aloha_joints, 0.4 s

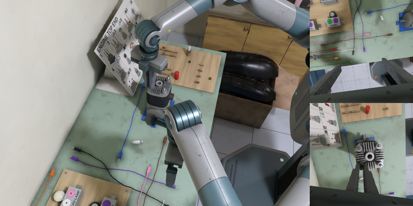R joints 119 -4 -126 60 -45 77 155, 688 59 1041, 0 0 -100, -96 27 0, 12. L joints 116 63 -92 111 -71 105 -129, 505 375 1101, 0 0 -100, 1 -100 0, 128. Torso joints 650. Base. Camera 466 737 1924, 16 -55 -82, -96 -29 0
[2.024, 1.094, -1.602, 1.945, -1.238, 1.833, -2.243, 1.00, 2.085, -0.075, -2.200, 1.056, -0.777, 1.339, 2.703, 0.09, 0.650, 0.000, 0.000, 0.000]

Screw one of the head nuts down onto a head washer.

[2.024, 1.095, -1.601, 1.947, -1.238, 1.833, -2.242, 1.00, 2.097, -0.068, -2.192, 1.060, -0.773, 1.344, 2.702, 0.21, 0.650, 0.000, 0.000, 0.000]
